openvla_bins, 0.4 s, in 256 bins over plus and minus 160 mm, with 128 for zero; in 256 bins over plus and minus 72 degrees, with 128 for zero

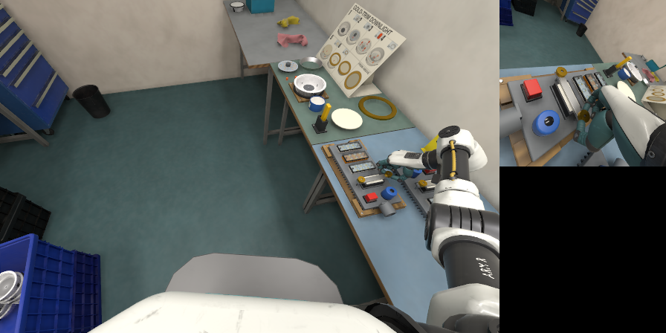R 512 34 763, 1 57 82, -72 -56 40, 9, tips 17 30 106, 18 63 108, 6 44 65, -9 40 58, -21 39 53. Base. Camera 709, 0 -57 -82

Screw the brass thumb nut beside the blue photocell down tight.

128 129 128 128 135 138 0 128 128 128 128 128 128 128 129 126 127 129 127 128 129 127 128 128 128
